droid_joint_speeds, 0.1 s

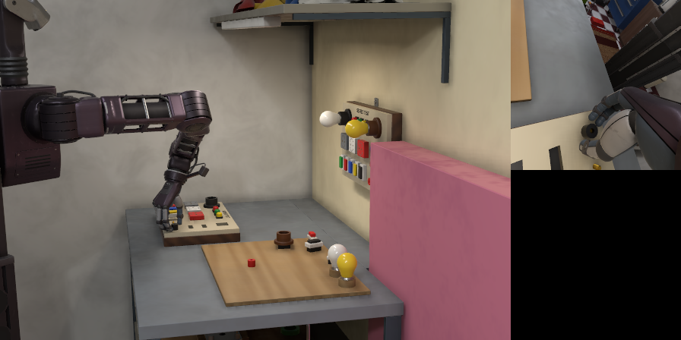R joints 92 24 -122 88 115 -73 -130, 441 -84 54, 23 2 -97, -97 -5 -23, 28, tips 13 19 104, 20 60 105, 5 60 105, -8 33 55, -18 33 50. Torso joints 712. Base. Camera -833 -1565 564, 72 67 -18, 68 -74 -2

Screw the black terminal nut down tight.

[0.03, -0.15, -0.10, 0.13, -0.40, -0.18, -0.95, 0.65, 0.000, 0.000, 0.000, 0.000, 0.000, 0.000, 0.000, 0.000, 0.000, 0.000, 0.000, 0.000, 0.000, 0.000, 0.000, 0.005, 0.000, 0.000, 0.00]
